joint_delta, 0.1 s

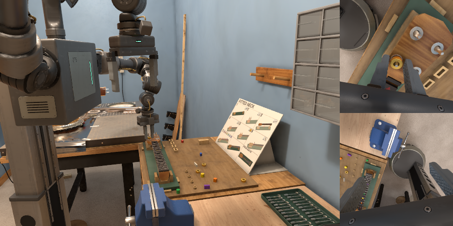R joints 152 39 -124 130 -68 41 -142, 381 -280 1342, 0 0 -100, -70 -72 0, 110. L joints 83 60 -116 135 -68 -25 104, 313 358 980, 0 0 -100, 84 54 0, 26. Torso joints 905. Base. Camera 502 -921 1417, -5 97 -23, 100 4 -4

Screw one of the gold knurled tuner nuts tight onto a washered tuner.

R501500500499499501499500 L513496486501505503793500 B500500500
